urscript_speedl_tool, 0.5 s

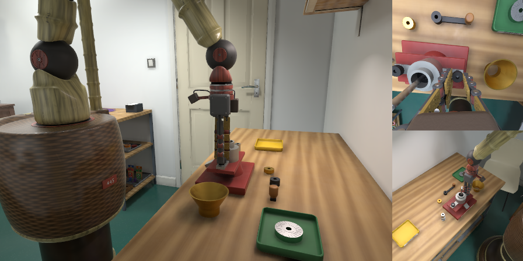R 68 236 674, 0 100 0, -22 0 -98, 24. Base. Camera 346, -1 23 97, 100 3 0

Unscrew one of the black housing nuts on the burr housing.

speedl(in_tool([0.000, 0.001, -0.001, 0.00, 0.00, -2.25]), a=5)
rq_move(227)
set_base([0.000, 0.000, 0.000])
